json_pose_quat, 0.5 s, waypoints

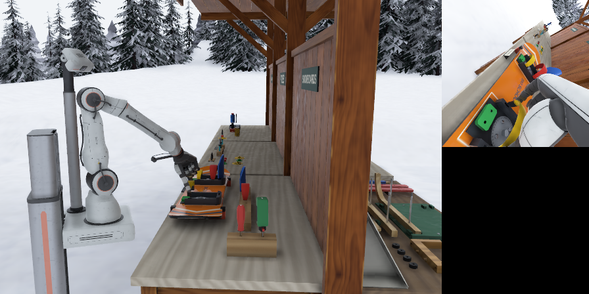R 496 169 136, 34 -15 -93, 36 93 -2, 78, tips 22 -1 177, 22 132 178, 9 64 89, -14 60 80, -31 60 72. Base. Camera 46 -1780 677, 30 94 -17, 95 -30 0
{"arm": {"position": [0.496, 0.169, 0.136], "rotation": [0.186, 0.178, 0.965, -0.043], "gripper": 0.078, "thumb": [0.022, -0.001, 0.177], "index": [0.022, 0.132, 0.178], "middle": [0.009, 0.064, 0.089], "ring": [-0.014, 0.060, 0.080], "little": [-0.031, 0.060, 0.072]}, "base": [0.000, 0.000, 0.000]}

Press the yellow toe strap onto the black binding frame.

{"arm": {"position": [0.497, 0.169, 0.127], "rotation": [0.196, 0.170, 0.965, -0.041], "gripper": 0.062, "thumb": [0.023, 0.045, 0.175], "index": [0.024, 0.086, 0.176], "middle": [0.010, 0.064, 0.089], "ring": [-0.014, 0.060, 0.079], "little": [-0.030, 0.059, 0.072]}}
